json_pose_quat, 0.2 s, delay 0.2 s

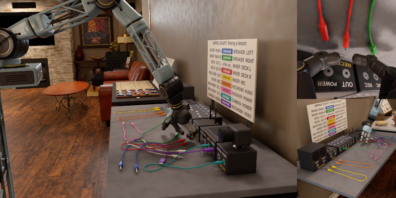R 819 -244 26, 36 25 -90, -34 93 12, 22, tips 0 -24 158, 30 125 157, 0 22 160, -30 124 158. Camera 285 -1398 469, 29 94 -20, 95 -30 -3
{"arm": {"position": [0.819, -0.244, 0.026], "rotation": [0.200, -0.154, 0.963, 0.096], "gripper": 0.022, "thumb": [0.000, -0.024, 0.158], "index": [0.030, 0.125, 0.157], "middle": [0.000, 0.022, 0.160], "ring": [-0.030, 0.124, 0.158]}}

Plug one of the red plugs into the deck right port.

{"arm": {"position": [0.820, -0.241, 0.008], "rotation": [0.203, -0.144, 0.964, 0.091], "gripper": 0.023, "thumb": [0.000, -0.024, 0.159], "index": [0.030, 0.125, 0.156], "ring": [-0.030, 0.125, 0.157]}}
